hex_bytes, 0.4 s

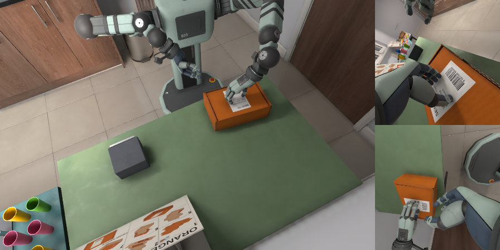R -13 648 618, 87 13 -47, -4 98 20, 17, tips 13 19 105, 13 60 106, 5 37 63, -8 34 55. L 134 733 561, 1 100 -5, 97 0 26, 44, tips 13 -10 105, 18 -66 105, 3 -67 105, -10 -67 102. Base. Camera 821, -7 86 51, 100 9 0

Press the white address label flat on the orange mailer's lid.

809803807800800800C8F80080080080080080080080080080080080098F7FD6E98008008007BB8008008007F08067FB800800800800800800800800800
